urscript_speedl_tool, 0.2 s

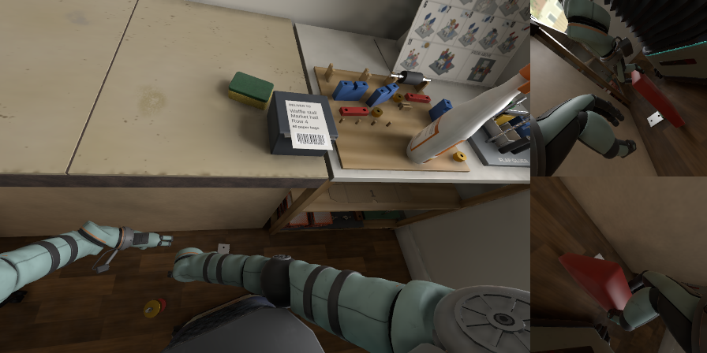R -30 816 24, 30 79 -53, 27 46 84, 2, tips 11 29 103, 18 44 104, 5 43 102. L -221 768 105, 19 98 3, -97 19 -16, 35, tips 12 -15 104, 18 -63 105, 4 -63 105. Base. Head -22 36. Camera 1057, 16 88 46, 98 -18 0

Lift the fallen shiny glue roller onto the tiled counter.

speedl(in_tool([0.013, 0.036, 0.009, 0.00, 0.02, 0.04]), a=5) # right
rq_move(255) # right
set_thumb([0.000, 0.000, 0.000]) # right
set_index([0.000, 0.000, 0.000]) # right
set_middle([0.000, 0.000, 0.000]) # right
speedl(in_tool([0.000, 0.000, 0.000, 0.00, 0.00, 0.00]), a=5) # left
rq_move(143) # left
set_thumb([0.000, 0.000, 0.000]) # left
set_index([0.000, 0.000, 0.000]) # left
set_middle([0.000, 0.000, 0.000]) # left
set_base([0.000, 0.000, 0.00])
set_head([0.00, 0.00])
